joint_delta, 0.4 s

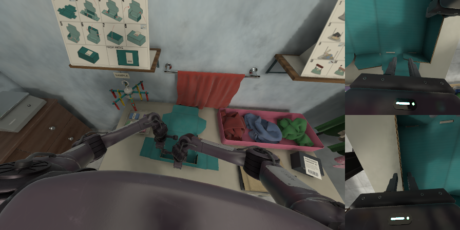R joints 41 13 -91 78 -63 -43 55, 307 7 50, 0 0 -100, 100 -1 0, 26. L joints 29 27 -57 79 -74 -46 27, 387 127 77, -6 -1 -100, -100 5 6, 31. Torso joints 889. Base. Head 10 55. Camera 125 13 849, 56 10 -82, 17 -99 0

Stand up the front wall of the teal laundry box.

R485485476441570517441474 L494503492496522497485501 B500500500 E500500
